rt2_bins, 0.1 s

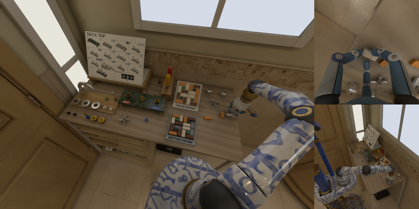R 594 -196 26, 0 0 -100, -9 100 0, 27, tips 0 -20 147, 19 11 146, -19 11 147. Base. Camera 12 170 752, 58 15 -80, 25 -97 0

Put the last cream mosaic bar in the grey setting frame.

0 128 128 128 128 128 128 225 128 129 128 128 128 128 129 128 128 128 128 128
